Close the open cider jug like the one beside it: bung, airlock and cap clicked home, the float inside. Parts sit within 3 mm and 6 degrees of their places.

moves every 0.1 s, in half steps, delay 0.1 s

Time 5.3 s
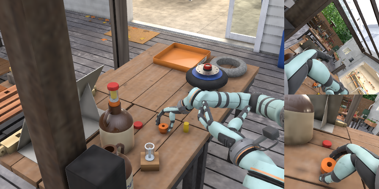C533 R517717520465588467432500573053t513507605i518572605m504572605e621697534 L546609402529483594595491469080t513510603i518411604m503411605e593629288

Rt500501500i500498500m500497500
Rt500503500i500496500m500495500
Ri500496500m500495500
Rt500504500i500495500m500495500
Ri500495500m500495500
Rt500504500i500495500m500495500
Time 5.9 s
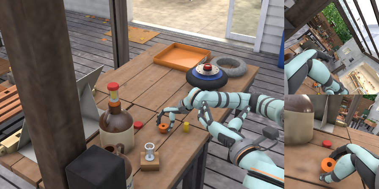C533 R517717520465588467432500573045t513510605i518567605m504566605e621697534 L546609402529483594595491469080t513510603i518411604m503411605e593629288

Rt500504500i500495500m500495500
Rt500504500i500495500m500495500
Rt500499500i500494500m500500499
Rt500504499i500498499m500499499
Rt500513498i500494499m500496499
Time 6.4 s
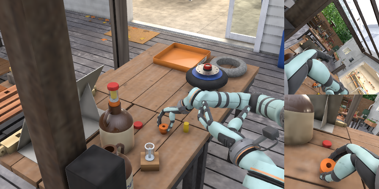C533 R517717520465588467432500573039t513510605i518561606m504562605e621697534 L546609402529483594595491469080t513510603i518411604m503411605e593629288

Rt501521496i500490497m500494498
R503496498t501515498i500491498m500495499
R500478493t501515498i499490498m500494499
R494458482501498502500
R482446460500496500500
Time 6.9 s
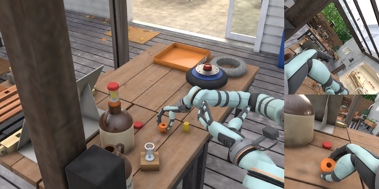C533 R516714519465588467431500573036t513513605i518561605m503561605e621696534 L546609402529483594595491469080t513510603i518411604m503411605e593629288

R471440441500494500500
R465436430500494500500t502517497i500490498m500494498
R465436428500494500500t502519496i500488497m500493498
R464436426500494500500t502521496i500487497m501492498e411486470
R464436426500494500500t502522495
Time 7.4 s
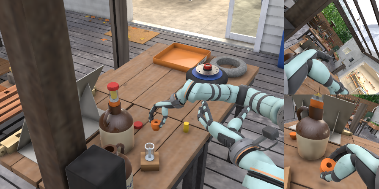C533 R507698503467588466428500569035t513513605i518561605m503561605e605686533 L546609402529483594595491469080t513510603i518411604m503411605e593629288

R462436425500492500500
R462436425501492502500
R463438424501494502500
R462440422500494500500
R461440421498492501500
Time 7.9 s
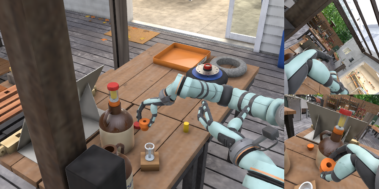C533 R496681483470589465424500565035t513514604i518561605m504561605e583679523 L546609402529483594595491469080t513510603i518411604m503411605e593629288

R461442421498492501500
R461444421501494502500
R460448419501494502500
R461454416500492500500
R460460415500492500500
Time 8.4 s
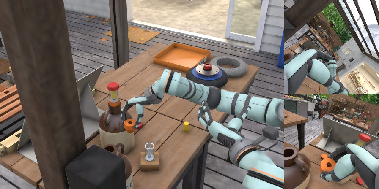C533 R484666461473589463420500560035t513514604i518561605m504561605e565670505 L546609402529483594595491469080t513510603i518411604m503411605e593629288

R458470416501494502500
R460482419499496503500
R471494434499496503500
R480500454
R492502477498498501500
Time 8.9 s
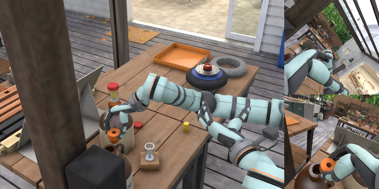C533 R473660441475589463417500555035t513514604i518561605m504561605e554662484 L546609402529483594595491469080t513510603i518411604m503411605e593629289

hold
R506500499
hold
R505502497
R498510489504500500500
R491518484506500499500
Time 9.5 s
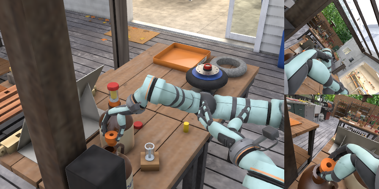C533 R471661439475589462416500555035t513514604i518561605m504561605e554662481 L546609402529483594595491469080t513510603i518411604m503411605e593629289

R494522485504500500500
R498524489
R501526495502500499500
R505522497
R506514499
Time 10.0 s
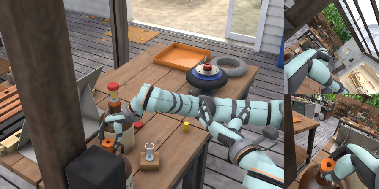C533 R469666437476591465416499555035t514514605i518561605m504561605e553664478 L546609402529483594595491469080t513510603i518411604m503411605e593629289

hold
Rt500521496i499486497m500491497
hold
Rt500516497i499489498m500494498
Rt500506499i500497499m500498499
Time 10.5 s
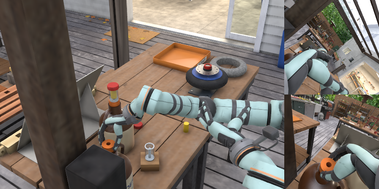C533 R469668437476591465416499555035t514513605i518561605m504561605e553664479 L546609402529483594595491469080t513510603i518411604m503411605e592629289

Rt500500499i500501500m500501500
Rt500499500i500501500m500501500
Rt500499500i500502500m500502500
Rt500498500i500502500m500503500
Rt500495500i500507500m500507500
Rt499495500i500507500m500507500
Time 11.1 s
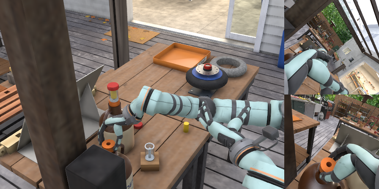C533 R469668437476591465416499555041t514511604i519564605m504564605e553665479 L546609402529483594595491469080t513510603i518411604m503411605e593629289

Rt499498500i499505500
Rt499500500
Rt499501500
R505496497505500497500
R504490495511500491500
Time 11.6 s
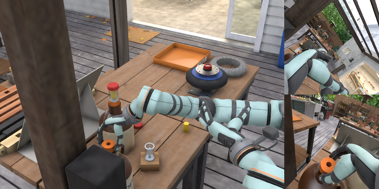C533 R469668437476591466416499555050t513507604i518570606m504570605e553665479 L546609402529483594595491469080t513510603i518411604m503411605e593629289

R506482494518500487500
R508478493522500485500
R511478491523500484500
R516482488525500483500
R527490480525500483500
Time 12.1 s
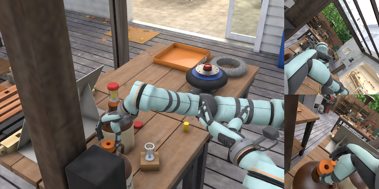C533 R469663436489598483416500554050t513508604i518570606m504570605e552655468 L546609402529483594595491469080t513510603i518411604m503411605e593629289

R537498472523500484500
R534502476517500490500
R527504482512500493500
R520512491
R514520496
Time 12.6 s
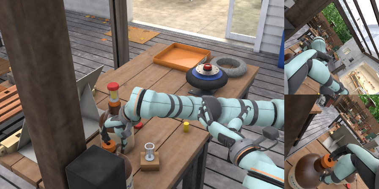C533 R475662431499600500416499554050t513508604i518570606m504570605e553650458 L546609402529483594595491469080t513510603i518411604m503411605e593629289

R511526498
R509528499
R509536499
R506540503
R504538502m499500502
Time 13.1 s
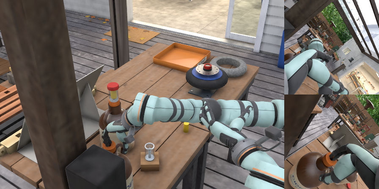C533 R476666431497600501416497554052t513508604i518572605m504572604e552653459 L547608401529483594595491469080t513510603i518411604m503411605e592629289

hold
R503520501
R505510501i500497500m499499502
R505498501m499499502
R507490500 L503498498
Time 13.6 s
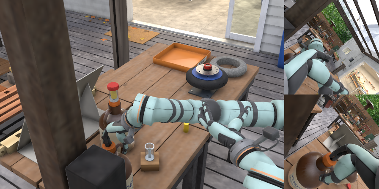C533 R475666431498600501416497554050t513508604i517570605m504570605e552654459 L546609402529483594595491469080t513510603i518411604m503411605e592629289

R511490498
R514494496i500501500m500501499
R514498496m501501499
hold
R513502502t500498500i500503500m501502499
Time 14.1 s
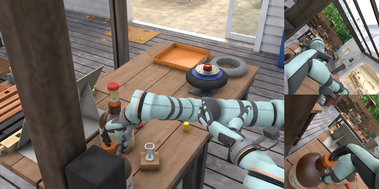C533 R475664431499600500416499554050t513508604i518570605m503571606e552652458 L546608401529483594595491469080t513510603i518411604m503411605e593629289

R519496512496500500500t500497500m500503500
R528492525492498502500
R542508545486496508500t500499500
R552528562481494511500
R556542569478492510500
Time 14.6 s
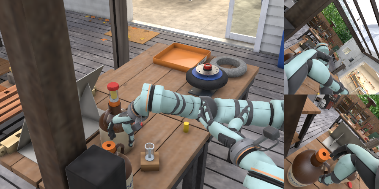C533 R481665439495600492415499552056t513505604i518573605m503574606e552658469 L546609401529483594595491469080t513510603i518411604m503411605e593629289

R556546569478492510500
R557548567478492510500
R556550565478492510500
R554552566478492510500
R551554565477492508500
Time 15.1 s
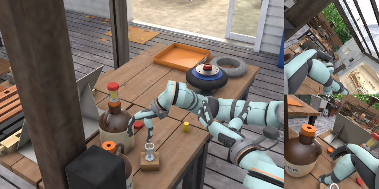C533 R494677457485595471411499545056t513505604i518573605m503574606e563678500 L546609402529483594595491469080t513510603i518411604m503411605e593629288

R548554563478494510500
R543552554482494508500
R529546534489496504500
R512538514
R505522501
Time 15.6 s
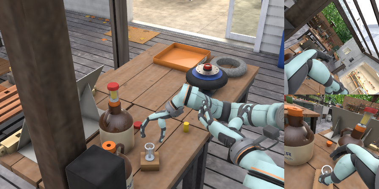C533 R504691470480587456409500541056t513505604i518573605m503574606e583696516 L547609402529483594595491469080t513510603i518411604m503411605e593629288

R503508498500500500500
hold
hold
R497514499t500502500i500498500m500498500
R491528501t500506500i500496500
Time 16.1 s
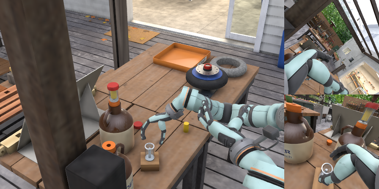C533 R504693471480587456409500541056t513505604i518573605m503574606e585698517 L546609402529483594595491469080t513510603i518411604m503411605e593629289

R493534500t500502500i500498500
R497534499e501530481
R499530498e503530482
R501528497
R503526498
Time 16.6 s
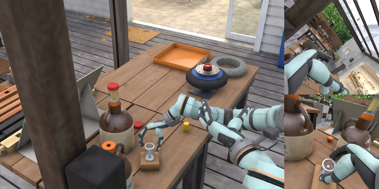C533 R501702471480587456409500540051t513508604i518570605m503572606e586704514 L546609402529483594595491469080t513510603i518411604m503411605e593629289

R503524498
R503514498
hold
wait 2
Rt500505500i500494500m500495500
hold
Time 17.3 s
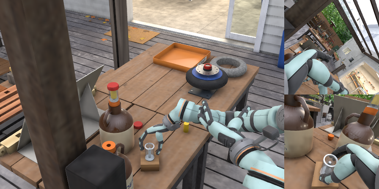C533 R502706471480587456409500541051t513508604i518571605m503572606e588707514 L546609402529483594595491469080t513510603i518411604m503411605e593629289

Rt500505500m500495500
Rt500504500i500495500m500495500
Rt500504500i500495500m500494499
Rt500504500m500494500
Rt500504500i500496500m500495500
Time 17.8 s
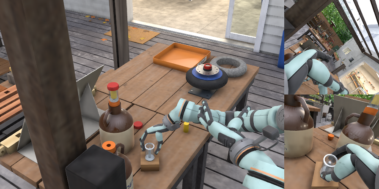C533 R502706471480587456409500541036t513514604i517562605m504564605e588707514 L546609402529483594595491469080t513510603i518411604m503411605e593629289

Rt500499500i500501500m500495500
Rt500503500i500499500m500499500
Rt500511498i500494499m500497499
Rt501519496i500489498m500495498
Rt501514497i500492498m500496498
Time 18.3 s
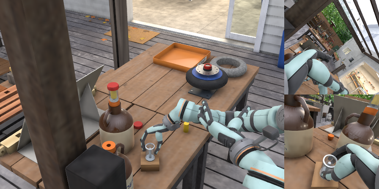C533 R502706471480587456409500541031t513516605i518560605m503560606e588707514 L546609402529483594595491469080t513510603i518411604m503411605e593629289

R503490498t501515497i500490498m500494498
R503474498
R502460496t501516497
R502452496t501516496
R495444491t501517496i499490497m500494498
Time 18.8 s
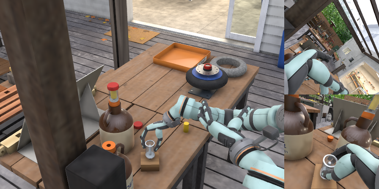C533 R502701471480587456409500541030t513517604i518559605m503559605e586704514 L546609402529483594595491469080t513510603i518411604m503411605e593629289

R484434479500498500500i499489497
R472428468502496499500
R464424458502496499500t502519495i499488497m501493498e432454454
R461422453502496499500t502520495e431452445
R460422451501496502500i500487497m501492498e437448442
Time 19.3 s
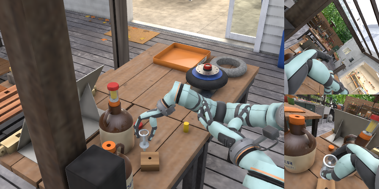C533 R495683465482588456408500538029t513517604i518559605m503559605e574691510 L546609402529483594595491469080t513510603i518411604m503411605e593629288

R461422453501494502500e444444438
R461424453
R459426452503496501500
R457428449503496501500
R457432449501496502500
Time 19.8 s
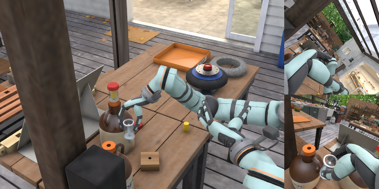C533 R483662453485589457406500534029t513517604i518559605m504559605e559673494 L546609402529483594595491469080t513510603i518411604m503411605e593629288

R457438449501496502500
R463450452501496502500
R474468462501498502500
R487486477
R498498489
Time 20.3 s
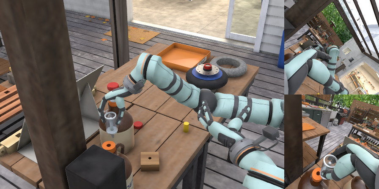C533 R471647440487590457405500531029t513517604i518559605m504559605e553655476 L546609402529483594595491469080t513510603i518411604m503411605e593629289

Rt502515497i499492498m500495499
R506502499
Rm500494498
R505506493i499491498
R503518485498498501500
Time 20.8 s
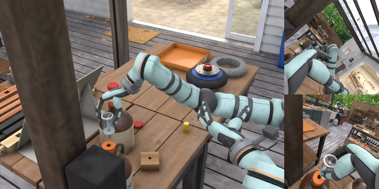C533 R470646439486589458405500531030t514517605i518559605m504560606e553654475 L546609402529483594595491469080t513510603i518411604m503411605e593629289

R502526483497498502500
R502526487497500502500
R505526493
R506524494
R505524497
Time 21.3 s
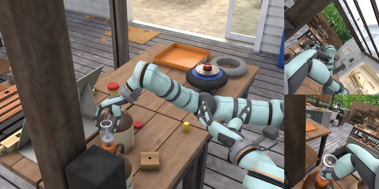C533 R469652436485588456405499530030t514517605i518559605m504559605e553659475 L546609402529483594595491469080t513510603i518411604m503411605e593629289

R506524499
R506518499
hold
hold
R508500498
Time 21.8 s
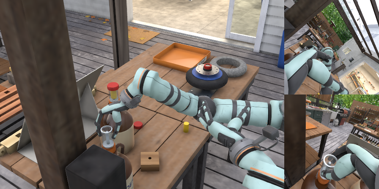C533 R469657436485588456405499530030t514517605i518559605m504559605e553663476 L546609402529483594595491469080t513510603i518411604m503411605e593629289

hold
hold
Rt501524493i499485496m500492497
Rt502534486i499478492m500488495
R507506496t503535486
R506514494t503535486i500477492m501486496
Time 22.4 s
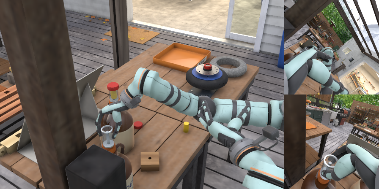C533 R469657436485588456405499530028t513518604i517559605m503559605e553663477 L546609402529483594595491469080t513510603i518411604m503411605e593629289

R504518495i500476491m501486495
R504522495500500500500t503537484i500475490
R501528495500500500500t504540480i499472488m500484494
R501532495t505544476i498470486m500482493
Rt504545475i495470486
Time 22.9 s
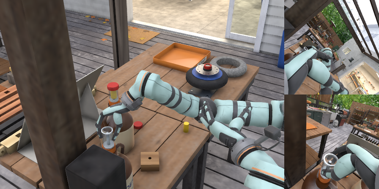C533 R469659436484588455405498531027t516519604i521558605m504559605e553665477 L547608402529483594595491469080t513510603i518411604m503411605e592629289

hold
R502516496
R502508496501500497500
R503500498
R504494500
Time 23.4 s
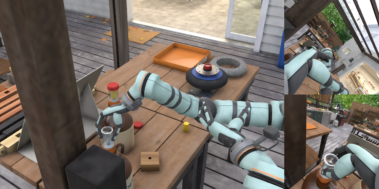C533 R469659436484588455405498530026t515520604i520558605m503559605e553665477 L546609402529483594595491469080t513510603i518411604m503411605e592629289

R504494500
R506494499
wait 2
R506498499t502526491i498484495m501491497
Rt501500500i500499500m500499500
Rt500499500i500501500m500501500
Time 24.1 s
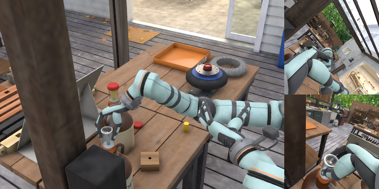C533 R469659436484588455405498531027t515518604i520558605m503559605e553664477 L546609402529483594595491469080t513510603i518411604m503411605e593629289

R508494498t500499500i500501500m500502500
R510476501t500500499i500502500m500502500
R516460507t500499500i500502500m500502500
R535476528500502500500t499492500i499508500m500508500
R554502550500506500500t499491500i498512499m500510500
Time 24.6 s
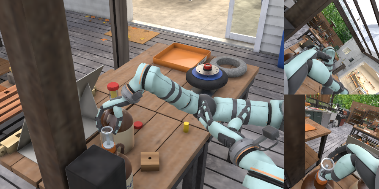C533 R470653438484588455405498531035t514515604i520563606m503562605e553661477 L546609401529483594595491469080t513510603i518411604m503411605e593629289

R563524565500508500500t499494500i497510499m501506500
R565538569501508497500t499498500i498504500
R566546566501506497500t499501500i499498500
R566546566501506497500i500496500
R567544568501508497500i500497500
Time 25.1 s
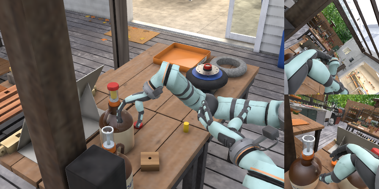C533 R486661456481588457407498537050t513508604i517572605m504570606e560673496 L546609402529483594595491469080t513510603i518411604m503411605e593629289

R567544568501508497500
R567546568501506497500
R567546568501506497500
R564544567499508498500e566544550
R564544567499508498500e568546542
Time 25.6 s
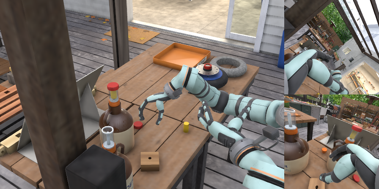C533 R504673475478588459410498544048t513509604i517570605m504570606e577683517 L546609402529483594595491469080t513510603i518411604m503411605e593629288

R565546569501508497500e572544537
R565544569501508497500e574544529
R567546568501508497500e575550519
R567546568501508497500e576552512
R565546569501508497500e571556503
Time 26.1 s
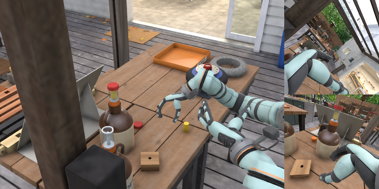C533 R521685494476588460413499550048t513509604i517570605m504570606e600694528 L546609402529483594595491469080t513510603i518411604m503411605e593629288

R563546570501508497500
R563548570501508497500
R565546569501508497500
R564548567502508499500e557556472
R558548561502506499500e547556466
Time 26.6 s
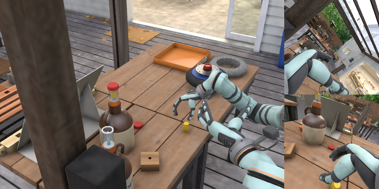C533 R537698514474589462417500556048t513509604i517570605m504570606e622707529 L546609402529483594595491469080t513510603i518411604m503411605e593629288

R541548539501504497500e528544468
R519542517
R507524505500502500500
R504508500
hold
